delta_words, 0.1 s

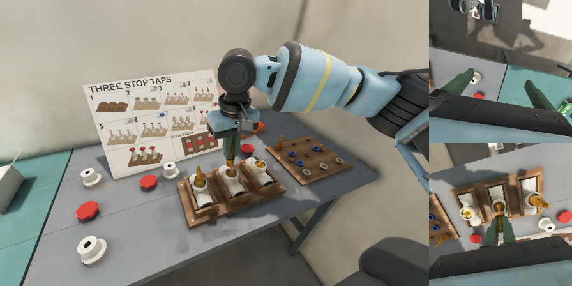R 43 303 342, 0 100 0, -92 0 -38, 11. L -320 250 12, 0 100 0, -93 0 -37, 110. Base. Camera 1245, 0 62 78, 100 0 0

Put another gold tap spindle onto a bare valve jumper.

R right 6 down 3 near 13 tipaway 1 close 11 L right 0 B500500500
